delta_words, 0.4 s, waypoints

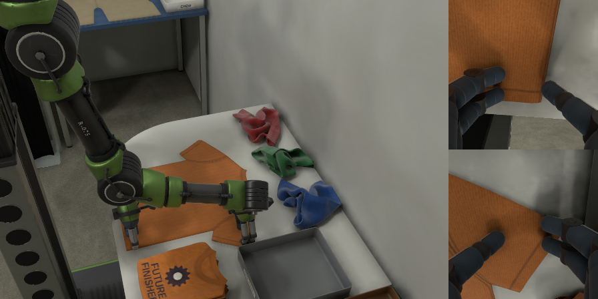R 61 1129 938, 0 100 0, 31 -1 -95, 35, tips 0 -27 145, 12 25 147, -12 25 147. L -260 1128 914, 1 100 0, 31 0 -95, 35, tips 0 27 146, 12 -26 147, -12 -26 147. Base. Camera 1152, 0 65 76, 100 0 0

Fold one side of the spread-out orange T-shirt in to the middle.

R down 4 near 1 tipleft 1 open 1t500500500i500500500m500500500 L down 3 tipleft 1 close 1t500500500i500500500m500500500 B500501500
